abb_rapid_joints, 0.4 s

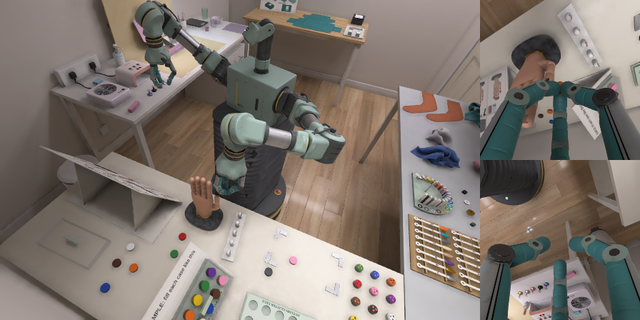R joints 149 45 -114 104 -91 125 -128, 375 -251 322, 0 0 -100, 74 -67 -1, 28, tips 0 -22 147, 19 11 147, -19 11 146. L joints 112 43 -89 88 -122 123 112, 550 259 218, 16 -3 -99, -31 95 -8, 2, tips 0 9 146, 8 -4 146, -7 -4 147. Torso joints 214. Base. Camera 891 552 844, -55 -40 -73, -63 77 6
T_ROB_R: MoveAbsJ [148.6,45.4,-114.0,104.1,-91.2,125.2,-127.7], vmax, fine, tool0;
T_ROB_R: g_MoveTo 27.7;
T_ROB_R: Set_thumb [0.0,-22.2,146.9];
T_ROB_R: Set_index [18.7,10.7,146.7];
T_ROB_R: Set_middle [-18.8,11.0,146.3];
T_ROB_L: MoveAbsJ [111.7,42.6,-88.5,87.7,-122.4,122.6,112.0], vmax, fine, tool0;
T_ROB_L: g_MoveTo 1.7;
T_ROB_L: Set_thumb [0.0,9.1,146.4];
T_ROB_L: Set_index [8.0,-4.0,146.4];
T_ROB_L: Set_middle [-7.4,-4.1,146.7];
Set_torso [213.6];
Set_base [0.0,0.0,0.0];

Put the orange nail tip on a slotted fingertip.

T_ROB_R: g_MoveTo 28.0;
T_ROB_R: Set_index [19.0,10.7,146.8];
T_ROB_R: Set_middle [-19.1,11.1,146.5];
T_ROB_L: MoveAbsJ [116.9,32.0,-88.4,79.5,-128.0,130.6,135.0], vmax, fine, tool0;
T_ROB_L: g_MoveTo 0.0;
T_ROB_L: Set_thumb [0.0,7.8,145.9];
T_ROB_L: Set_index [5.8,-3.0,146.0];
T_ROB_L: Set_middle [-5.8,-3.6,146.3];
Set_base [0.1,0.1,0.0];
